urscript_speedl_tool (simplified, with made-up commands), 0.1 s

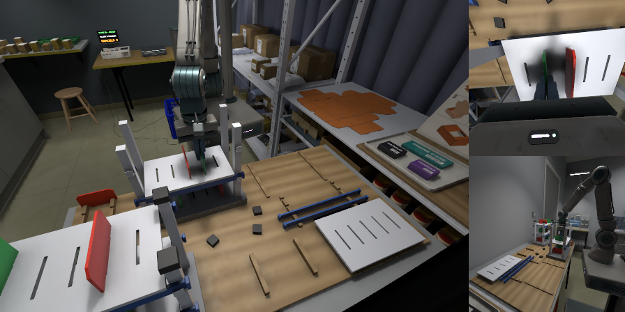R -109 409 509, -1 100 0, -94 -1 -34, 3. Base. Camera 1420, -1 63 78, 100 1 0

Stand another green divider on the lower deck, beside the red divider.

speedl(in_tool([0.000, 0.001, 0.000, 0.10, 0.02, 0.00]), a=5)
rq_move(199)
set_base([0.000, 0.000, 0.00])
